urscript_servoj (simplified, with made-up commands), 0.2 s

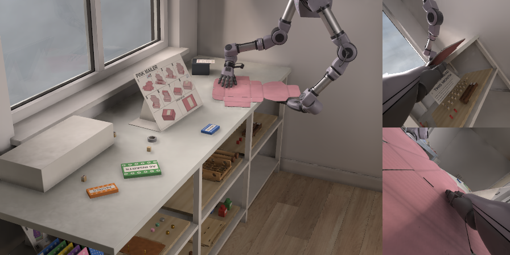R joints 11 1 66 55 -76 -106, 429 -122 739, 13 25 -96, 0 97 25, 33, tips 56 104 75, 31 146 93, 5 156 98, -20 146 96, -45 123 84. L joints -41 11 81 114 -52 -137, 74 130 698, 31 -41 -86, -50 70 -52, 30, tips 56 -103 74, 30 -144 97, 5 -153 103, -20 -142 101, -44 -122 86. Torso joints 640. Base. Camera 413 2835 1793, 7 -91 -41, -100 -8 1
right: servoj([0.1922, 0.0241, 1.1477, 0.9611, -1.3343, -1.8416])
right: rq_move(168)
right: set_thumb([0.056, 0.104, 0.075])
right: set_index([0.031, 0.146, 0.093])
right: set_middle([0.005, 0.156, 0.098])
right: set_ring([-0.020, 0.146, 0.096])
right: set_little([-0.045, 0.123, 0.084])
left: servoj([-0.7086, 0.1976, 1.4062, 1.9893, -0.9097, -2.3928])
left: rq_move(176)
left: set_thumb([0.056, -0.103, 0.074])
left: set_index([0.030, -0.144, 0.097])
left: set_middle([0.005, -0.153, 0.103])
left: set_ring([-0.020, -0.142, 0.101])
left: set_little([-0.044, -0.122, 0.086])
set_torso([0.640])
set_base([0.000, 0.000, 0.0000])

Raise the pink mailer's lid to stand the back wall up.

right: servoj([0.1793, -0.0006, 1.1561, 0.8705, -1.3133, -1.8232])
right: rq_move(209)
right: set_thumb([0.056, 0.104, 0.074])
right: set_index([0.030, 0.135, 0.105])
right: set_middle([0.005, 0.146, 0.109])
right: set_ring([-0.019, 0.139, 0.103])
right: set_little([-0.044, 0.124, 0.084])
left: servoj([-0.7131, 0.2000, 1.4104, 1.9914, -0.9088, -2.3925])
left: set_middle([0.005, -0.154, 0.102])
left: set_ring([-0.020, -0.145, 0.097])
set_base([0.000, 0.000, 0.0002])
